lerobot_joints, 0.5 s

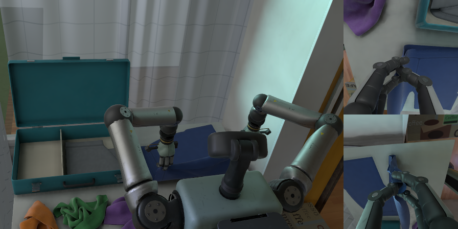R joints 132 53 -129 106 -78 19 -43, 515 -353 194, 4 -1 -100, -100 0 -4, 0, tips 0 -4 144, 23 -9 140, 0 13 148, -23 -8 141. L joints 117 15 -117 98 -66 23 -7, 526 49 145, 0 -1 -100, 100 1 0, 0, tips 0 -2 140, 23 9 140, 0 -16 149, -23 8 140. Torso joints 664. Base. Camera -599 484 1320, 75 -29 -59, -27 -95 13
{"right_j1.pos": 131.5, "right_j2.pos": 52.9, "right_j3.pos": -128.9, "right_j4.pos": 105.9, "right_j5.pos": -78.5, "right_j6.pos": 19.3, "right_j7.pos": -43.1, "right_grip.pos": 0, "right_thumb_x.pos": 0.0, "right_thumb_y.pos": -4.0, "right_thumb_z.pos": 143.6, "right_index_x.pos": 23.0, "right_index_y.pos": -8.9, "right_index_z.pos": 140.4, "right_middle_x.pos": 0.0, "right_middle_y.pos": 12.9, "right_middle_z.pos": 147.9, "right_ring_x.pos": -23.0, "right_ring_y.pos": -7.8, "right_ring_z.pos": 140.9, "left_j1.pos": 116.6, "left_j2.pos": 14.5, "left_j3.pos": -116.9, "left_j4.pos": 97.6, "left_j5.pos": -66.1, "left_j6.pos": 23.0, "left_j7.pos": -7.2, "left_grip.pos": 0, "left_thumb_x.pos": 0.0, "left_thumb_y.pos": -1.8, "left_thumb_z.pos": 140.4, "left_index_x.pos": 23.0, "left_index_y.pos": 8.5, "left_index_z.pos": 140.3, "left_middle_x.pos": 0.0, "left_middle_y.pos": -16.1, "left_middle_z.pos": 149.3, "left_ring_x.pos": -23.0, "left_ring_y.pos": 8.4, "left_ring_z.pos": 140.5, "t1.pos": 663.8, "forward.pos": 0.0, "left.pos": 0.0, "turn_left.pos": 0.0}

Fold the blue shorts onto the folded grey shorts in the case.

{"right_j1.pos": 130.2, "right_j2.pos": 48.9, "right_j3.pos": -128.6, "right_j4.pos": 98.6, "right_j5.pos": -77.8, "right_j6.pos": 20.9, "right_j7.pos": -46.5, "right_grip.pos": 0, "right_thumb_x.pos": 0.0, "right_thumb_y.pos": 19.0, "right_thumb_z.pos": 128.4, "right_index_x.pos": 23.0, "right_index_y.pos": -9.9, "right_index_z.pos": 139.8, "right_middle_x.pos": 0.0, "right_middle_y.pos": -9.0, "right_middle_z.pos": 139.0, "right_ring_x.pos": -23.0, "right_ring_y.pos": -10.9, "right_ring_z.pos": 139.1, "left_j1.pos": 117.1, "left_j2.pos": 13.6, "left_j3.pos": -117.3, "left_j4.pos": 94.3, "left_j5.pos": -66.7, "left_j6.pos": 24.8, "left_j7.pos": -9.6, "left_grip.pos": 0, "left_thumb_x.pos": 0.0, "left_thumb_y.pos": -18.2, "left_thumb_z.pos": 129.4, "left_index_x.pos": 23.0, "left_index_y.pos": 7.9, "left_index_z.pos": 140.3, "left_middle_x.pos": 0.0, "left_middle_y.pos": 10.4, "left_middle_z.pos": 138.7, "left_ring_x.pos": -23.0, "left_ring_y.pos": 8.5, "left_ring_z.pos": 140.5, "t1.pos": 664.4, "forward.pos": 0.1, "left.pos": -0.2, "turn_left.pos": 0.0}
